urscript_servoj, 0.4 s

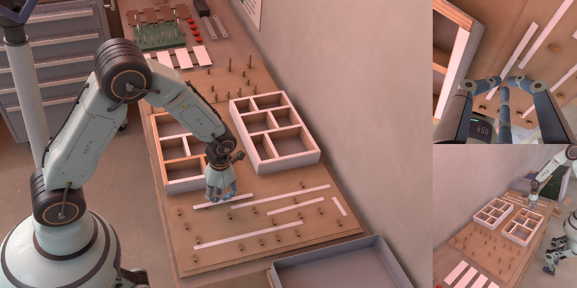R joints -7 21 120 -2 31 98, 396 52 63, 1 0 -100, 1 -100 0, 12, tips 0 -15 145, 11 7 145, -12 7 145. Torso joints 274. Base. Camera 197 -683 1079, 17 67 -72, 97 -25 0
servoj([-0.1257, 0.3608, 2.0996, -0.0334, 0.5370, 1.7178])
rq_move(234)
set_thumb([0.000, -0.015, 0.145])
set_index([0.011, 0.007, 0.145])
set_middle([-0.012, 0.007, 0.145])
set_torso([0.274])
set_base([0.000, 0.000, 0.0000])

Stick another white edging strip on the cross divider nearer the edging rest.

servoj([-0.1013, 0.3642, 2.0934, 0.0446, 0.5358, 1.6270])
rq_move(237)
set_thumb([0.000, -0.016, 0.146])
set_index([0.013, 0.007, 0.146])
set_middle([-0.013, 0.008, 0.146])
